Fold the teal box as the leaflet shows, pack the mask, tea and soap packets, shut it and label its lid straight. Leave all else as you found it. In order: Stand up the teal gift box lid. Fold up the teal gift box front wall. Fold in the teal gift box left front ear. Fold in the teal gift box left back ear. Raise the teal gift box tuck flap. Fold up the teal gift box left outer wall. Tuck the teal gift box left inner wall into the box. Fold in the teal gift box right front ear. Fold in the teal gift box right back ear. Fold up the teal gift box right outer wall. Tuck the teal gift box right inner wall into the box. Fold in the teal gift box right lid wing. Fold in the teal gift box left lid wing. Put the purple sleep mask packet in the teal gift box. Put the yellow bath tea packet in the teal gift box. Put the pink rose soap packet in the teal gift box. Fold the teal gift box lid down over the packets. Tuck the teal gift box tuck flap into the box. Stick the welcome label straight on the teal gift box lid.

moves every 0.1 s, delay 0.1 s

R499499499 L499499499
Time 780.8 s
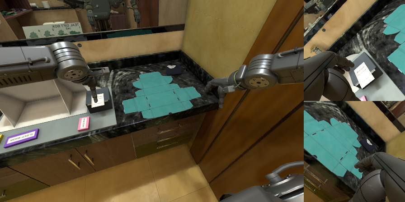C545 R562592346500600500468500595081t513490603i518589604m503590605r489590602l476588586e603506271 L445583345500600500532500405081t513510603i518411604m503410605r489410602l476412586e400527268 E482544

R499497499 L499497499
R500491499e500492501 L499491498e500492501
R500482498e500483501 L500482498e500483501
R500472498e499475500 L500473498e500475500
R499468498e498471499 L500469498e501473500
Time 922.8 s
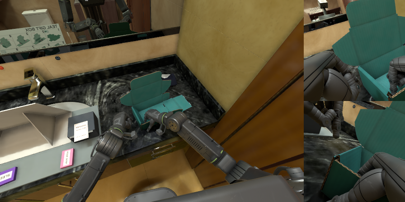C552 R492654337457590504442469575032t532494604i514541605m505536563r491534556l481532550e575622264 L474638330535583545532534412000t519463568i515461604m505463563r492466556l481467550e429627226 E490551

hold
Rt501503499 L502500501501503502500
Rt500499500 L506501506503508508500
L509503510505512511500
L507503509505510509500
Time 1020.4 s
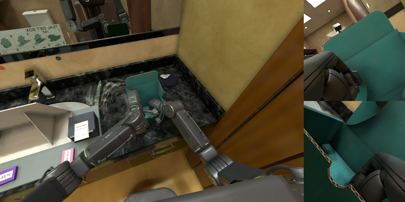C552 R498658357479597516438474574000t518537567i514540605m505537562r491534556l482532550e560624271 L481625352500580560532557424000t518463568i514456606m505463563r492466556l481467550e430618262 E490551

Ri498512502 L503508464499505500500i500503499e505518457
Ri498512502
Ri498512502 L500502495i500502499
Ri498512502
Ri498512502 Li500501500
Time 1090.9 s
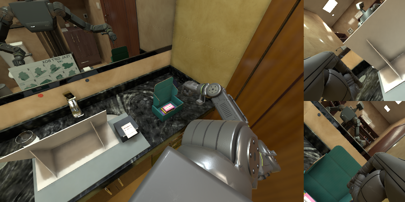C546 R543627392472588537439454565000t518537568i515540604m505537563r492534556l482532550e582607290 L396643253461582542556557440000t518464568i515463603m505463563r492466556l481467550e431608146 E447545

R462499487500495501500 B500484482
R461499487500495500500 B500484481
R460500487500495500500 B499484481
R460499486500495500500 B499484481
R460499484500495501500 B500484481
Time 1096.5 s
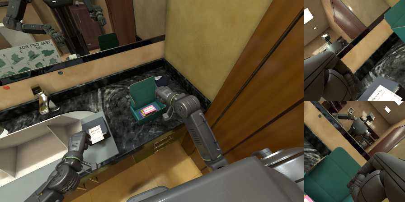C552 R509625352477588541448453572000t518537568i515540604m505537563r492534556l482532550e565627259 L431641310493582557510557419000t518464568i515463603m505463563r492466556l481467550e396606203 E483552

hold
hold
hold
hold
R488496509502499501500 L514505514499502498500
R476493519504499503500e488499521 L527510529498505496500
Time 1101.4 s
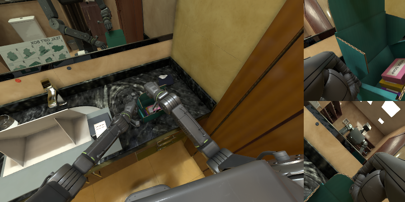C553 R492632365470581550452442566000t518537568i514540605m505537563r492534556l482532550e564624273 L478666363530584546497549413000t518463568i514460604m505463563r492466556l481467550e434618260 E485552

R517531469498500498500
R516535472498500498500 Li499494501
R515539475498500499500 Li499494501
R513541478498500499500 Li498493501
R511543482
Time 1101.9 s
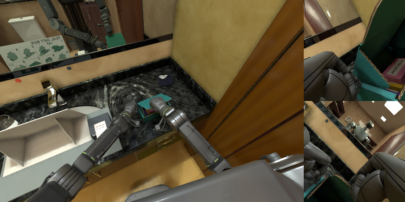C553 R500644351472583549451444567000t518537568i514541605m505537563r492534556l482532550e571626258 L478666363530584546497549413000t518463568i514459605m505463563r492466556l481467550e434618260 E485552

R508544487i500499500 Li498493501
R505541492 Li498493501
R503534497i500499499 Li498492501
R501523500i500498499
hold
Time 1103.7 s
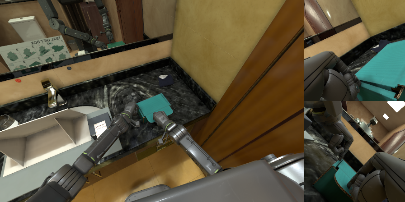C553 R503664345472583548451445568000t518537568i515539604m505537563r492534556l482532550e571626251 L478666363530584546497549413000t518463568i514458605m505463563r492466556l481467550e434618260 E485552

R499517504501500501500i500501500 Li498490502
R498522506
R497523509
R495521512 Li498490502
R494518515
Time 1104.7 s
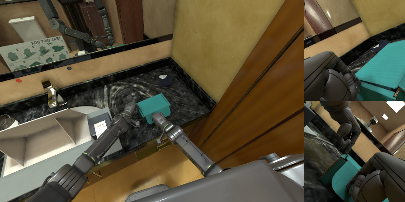C552 R501673349471582549451443567000t518536568i515536603m505537563r492534556l482532550e566627256 L478667364530584546497549413000t518463568i514457605m505463563r492466556l481467550e434618261 E485552

Ri499505502 Li498491501
Ri499506502 Li498491501
Li498491501
Ri499507502 Li498491501
Ri498509503
Ri498510503
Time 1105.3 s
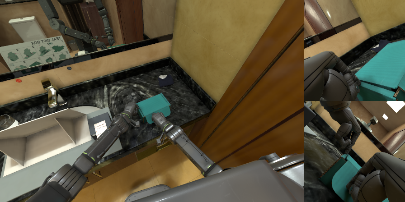C552 R501673349471582549451444567000t518536568i515537604m505537563r492534556l482532550e566627256 L478667364530584546497549413000t518463568i514457605m505463563r492466556l481467550e434618261 E485552

Ri498508502 Li498492501
Ri498508502
R499503504 Li499494500
Ri499506501 Li500501499
R502501497498500499500 Li500501499
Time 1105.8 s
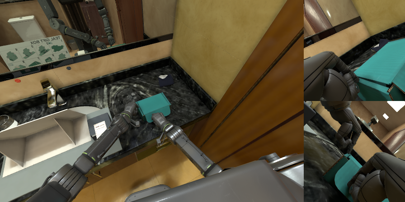C553 R501673348471583548451444567000t518537568i514542605m505537563r492534556l482532550e566627255 L478667363530584546497549413000t518463568i513448607m505463563r492466556l481467550e435618259 E485552

R506500490496500497500i499505501 Li500503499
R509497483492500494500 Li500504499
R511493478489500492500 Li500505499
R511485479487500491500i499503501 Li501506498
R510478481485500489500i499502500 Li501507498
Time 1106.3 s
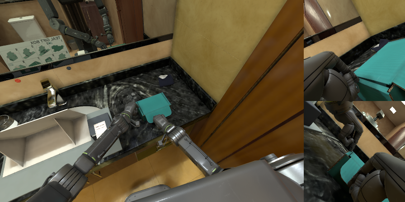C553 R505672342477589540448454572000t518537568i514544606m505537563r492534556l482532550e570626251 L478667363530584546497549413000t518463568i513448607m505463563r492466556l481467550e435618259 E485552

R507470486484500489500i500498499 Li501508498
R504463492485500489500i501496499 Li501509498
R501457497485500490500 Li501509497
R500454500485500489500i501496499 Li501510497
R499462500488500491500i500498499 Li502511497
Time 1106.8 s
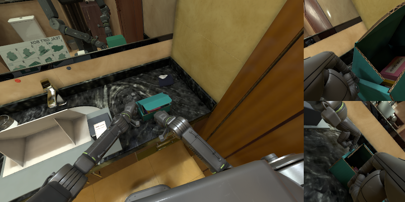C553 R507658337492598520443479579000t518537568i514542605m505537563r492534556l482532550e575625254 L477667363530584546497549413000t518463568i513449607m505463563r492466556l481467550e435618259 E485552

R499476500i500499500 Li502512497
R500490500 Li502512496
Li502513496
Li502514496
Li502514495
Li502515495
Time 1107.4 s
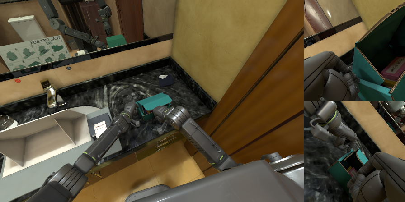C553 R508650336498599512442489581000t518537568i515540605m505537563r492534556l482532550e574624261 L477667363530584546497549413000t518463568i513451607m505463563r492466556l481467550e435618259 E485552

hold
R500499499 Li503516495
R500499498 Li503516494
R500499497 Li503517494
R500499498 Li502518493
Li503521492
Li504522491
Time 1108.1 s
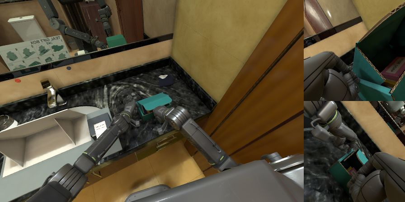C553 R508650336498599512442489581000t518537568i515540605m505537563r492534556l482532550e574624261 L478667364530584546497549413000t518463568i513451607m505463563r492466556l481467550e435618259 E485552

Li505523491
Li505524490
L500507499i505525490
L500502501497502501500i505525489
L500498503497504501500i505526489
L501494505497505502500i505523489
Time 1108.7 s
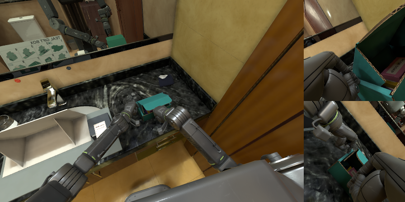C553 R507650335498599512442489581000t518537568i515540605m505537563r492534556l482532550e574624260 L477666364530584545497548413000t518463568i514455606m505463563r492466556l481467550e434617260 E485552

L502496506496505503500i504517490
L502499506497504503500i501505497
L501505504498503503500i499495503
L500511501i498492505
L500513499499501501500i498491505
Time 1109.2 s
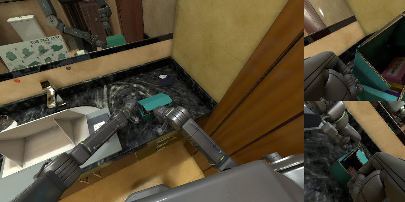C553 R508650335498599512442489581000t518537568i515540605m505537563r492534556l482532550e574624259 L478666366530587540490545411000t518464568i517474598m505463563r492466556l481467550e431612265 E485552

L499514499i498489506
Li498489505
Li498488505
Li498488504
Li497486505
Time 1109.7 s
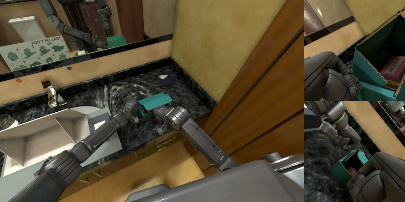C553 R508650336498599512442489581000t518537568i515540605m505537563r492534556l482532550e574624262 L478666367530587539489544411000t517465568i516469601m505463563r492466556l481467550e431611268 E485552

R500501504499500500500 Li497485505
R495494516497501499500 Li497484505
R489487529495503498500 Li497484505
R487488533495503498500 Li497483505
R488495529496503498500 Li497482505
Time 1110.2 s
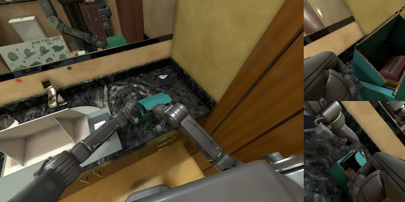C552 R506647340499599510443491582000t518537568i515540605m505537563r492534556l482532550e571624267 L478666367530587539488544411000t517465568i516467602m505463563r492466556l481467550e430612269 E485552

R492502522 Li496481506
R494507518 Li496480506
R496511515500500501500 Li496479506
R496514512501500501500 Li496477506
R497516510503500502500 Li496476506
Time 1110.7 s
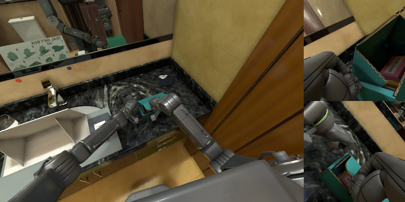C552 R502647348501600507445495583000t518537568i515540605m505537563r492534556l482532550e565624274 L478666367530587539488544411000t518464568i516467601m505463563r492466556l481467550e431611268 E485552

R498517508506500504500 Li495475506
R499519508508500506500 Li496475506
R499519507510500507500 Li497482502
R498517506513500508500 Li498486501
R498516505514500509500 Li498494500
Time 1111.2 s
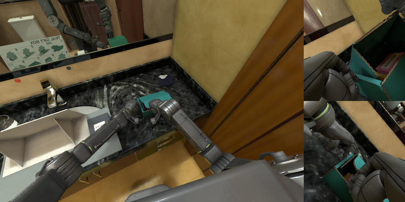C553 R501654350495599515445485582000t518537568i515540605m505537563r492534556l482532550e565625269 L478668366530587540488544411000t518463568i512444608m505463563r492466556l481467550e432612267 E485552

R498511503510500507500m501500500 Li499502500
R499506501506500504500 Li500508500
R500502499 Li501510499
Li501513499
Li502516499
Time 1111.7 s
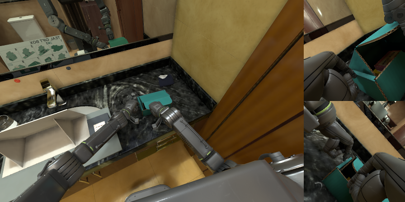C553 R500658351487595528447470579000t518537568i515540605m506536562r492534556l482532550e566626263 L478669366529587540489544411001t518463568i511435608m505463563r492466556l481467550e433612266 E485552

Li502519498
Li503521497
Rm499500500 Li503521497
R500500498 Li503522496
L501500499i501507498
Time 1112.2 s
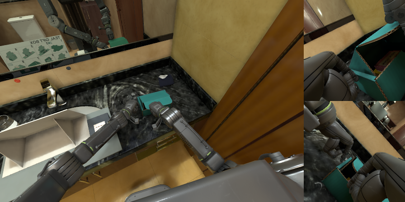C553 R500658351487595528447469579000t518537568i515540605m506536562r492534556l482532550e566626263 L478669366529587539489544411000t518463568i513452607m505463563r492466556l481467550e433612266 E485552

Li501503499
hold
hold
R498503502505500503500
R495506506510500506500
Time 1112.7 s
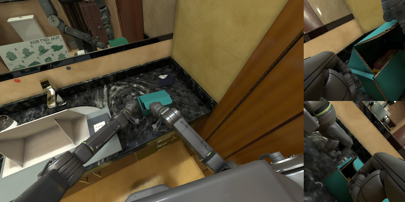C553 R500658351487595528447469579000t518537568i515540605m505536562r492534556l482532550e566626262 L478669366529587539489544411000t518463568i515462604m505463563r492466556l481467550e433612266 E485552

R494508509513500508500
R494508510512500508500
R494506512511500507500m501500500
R494505513510501507500
R493504513510501506500
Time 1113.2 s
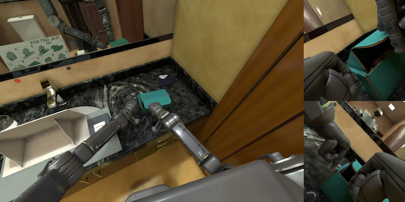C553 R498661356477587543451451573000t518537568i515540604m505536562r492534556l482532550e564627260 L478669366529587539489544411000t518463568i515462604m505463563r492466556l481467550e433612266 E485552

R493503513509500506500
R493502513509500505500i499501500
R494501512508500505500
R496501509
R498500504503500502500i499502501m499501501
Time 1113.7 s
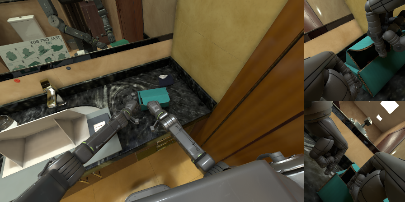C553 R495662362471579554456439566000t518537568i515539604m506536562r492534556l482532550e559627262 L478669366529587539489544411000t518463568i515462604m505463563r492466556l481467550e433612266 E485552

Ri499503501
Ri500501500
Ri500499500
hold
Rm500499500
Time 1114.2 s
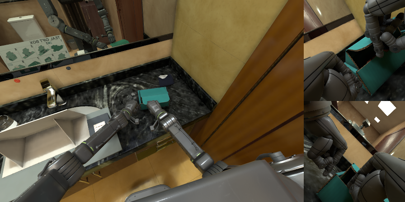C553 R494662362470578555457437565000t518537568i514540605m505537563r492534556l482532550e558627263 L478669366529587539489544411000t518463568i515462604m505463563r492466556l481467550e433612266 E485552

hold
hold
R503498492498500499500i500499500
R507497485496500498500
R509497479495500497500
R510496478495500497500
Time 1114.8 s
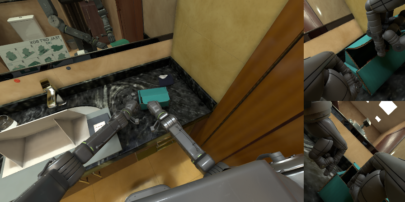C553 R495662360470579554456439566000t518537568i514540605m505536563r492534556l482532550e559627261 L478670366529587539489544411000t518463568i515462604m505463563r492466556l481467550e433612266 E485552

R511497476496500497500
R511498475496500497500
R511497475497500497500
R511495475498500498500
R511489476
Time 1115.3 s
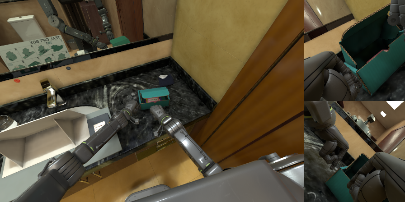C553 R500661351474584549454445570000t518537568i515539604m505536563r492534556l482532550e565627253 L478670366529587539489544411000t518463568i515462604m505463563r492466556l481467550e433612266 E485552

R510484479500500500500
R507486485
R503492492
hold
hold
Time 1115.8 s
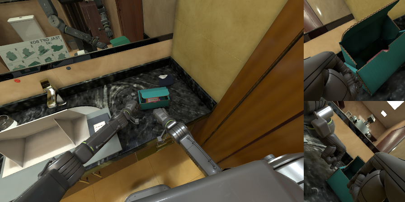C553 R503656343475584548454446570000t518537568i515539604m505536563r492534556l482532550e569626246 L478669366529587539489544411000t518463568i515462604m505463563r492466556l481467550e433612266 E485552

hold
hold
hold
R500498499
Re502505502 L500498499e494502502
Re503509502 Le491505502
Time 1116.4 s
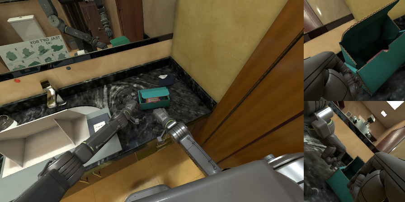C553 R503656343475584548454446570000t518537568i515539604m505536563r492534556l482532550e569626246 L478669366529587539489544411000t518463568i515462604m505463563r492466556l481467550e433612266 E485552

Re503513502 Le487509502
Re503516503 Le486510502
Re503519503 Le484512503
Re504521504 Le483513504
Re504523505 Le483514504
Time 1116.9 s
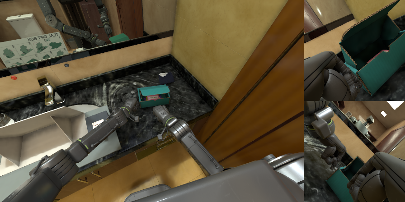C553 R503649343475584548454446570000t518537568i515539604m505536563r492534556l482532550e571625246 L478663366529587539489544411000t518463568i515462604m505463563r492466556l481467550e428609267 E485552

Re503524505 Le484515504
Re503525506 Le484515504
Re502526506 Le485515505
Re502526507 Le486515505
Re501525508 Le487514505
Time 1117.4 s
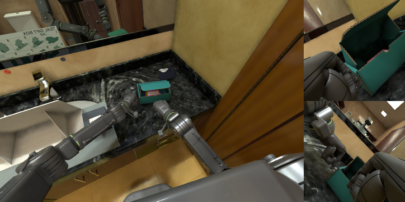C553 R503638343475584548454446570000t518537568i515539604m505536563r492534556l482532550e572624248 L478652366529587539489544411000t518463568i515462604m505463563r492466556l481467550e421605268 E485552

Re501523508 Le489513504
Re501520508 L500499499e491511504
R500500499e501517507 Le492510504
Re500514506 L500500499e494508503
Le496506502
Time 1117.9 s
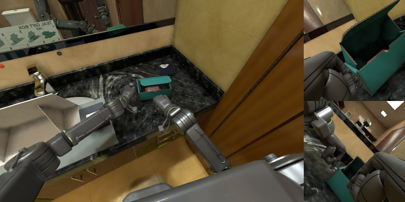C553 R503629343475584548454446570000t518537568i515539604m505536563r492534556l482532550e573625251 L478642366529587539489544411000t518463568i515462604m505463563r492466556l481467550e416601270 E485552

hold
hold
hold
R503501501500500501500 L499500499
R520505510496499504500 L497501501500498500500
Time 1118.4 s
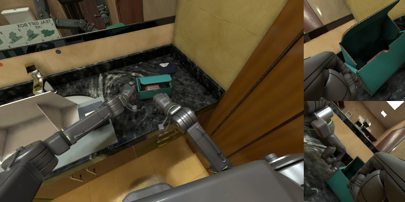C553 R503627343475584548454446570000t518537568i515539604m505536563r492534556l482532550e573625252 L478640366529587539489544411000t518463568i515462604m505463563r492466556l481467550e415601270 E485552

R539508522492499506500 L495502504500496500500
R553510530488499508500 L494503506500494500500
R558510534487499509500 L494503507499493500500
R555510536488499509500 L494503507499493500500
R550510537489499508500 L494502508500494500500
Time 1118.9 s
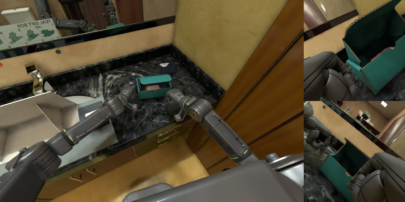C553 R520631353465587536457452576000t518537568i515539604m505536563r492534556l482532550e588617260 L476642368527588540495543410000t518463568i515462604m505463563r492466556l481467550e417602270 E485552

R540511539491500507500 L494502509500495500500
R532512541493501505500 L494502509500495500500
R521513543496501504500 L494502510500496500500
R512514544 L494502510500496500500
R505515546499500501500 L495501511500497500500
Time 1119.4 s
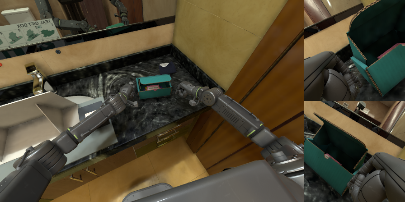C553 R535637370458587526461457581000t518537568i515539604m505536563r492534556l482532550e600603275 L473643372524588542501543410000t518463568i515462604m505463563r492466556l481467550e420603271 E485552

R499516546 L496501511500497500500
R494515542 L497502512500497500500
R490514536 L501504513
R486512526 L505506514
R483510517 L508506513500499500500
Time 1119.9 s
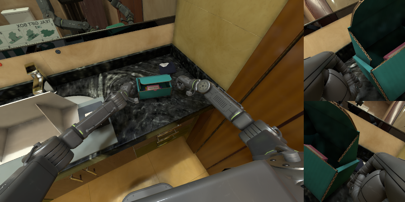C553 R535644389457587525461457582000t518537568i515539604m505536563r492534556l482532550e589603289 L473644378522588542505542409000t518463568i515462604m505463563r492466556l481467550e425602274 E485552

R483507508 L510505510
R485503502 L510502506
R490500499 L507500502
hold
hold
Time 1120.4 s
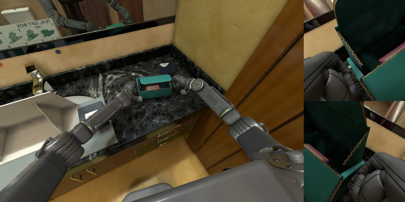C553 R529646392457587525461457582000t518537568i515539604m505536563r492534556l482532550e581605294 L476646382522588542505542409000t518463568i515462604m505463563r492466556l481467550e432601277 E485552

Ri500501500
L500499499i499498501
Ri500502501
hold
R497499497 L500499497i499497501
R494499496i499503501 L500499494
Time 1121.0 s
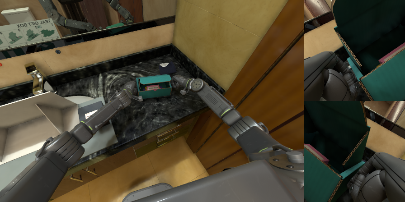C553 R529646392457587525461457582000t518537568i515539604m505536563r492534556l482532550e581605294 L476646382522588542505542409000t518463568i515461604m505463563r492466556l481467550e433601277 E485552

R491499495i499503501 L499499489
R488499493 L497499482e485505491
R486499491 L496499477
R485499490 L495499475
R484499490 L495499475
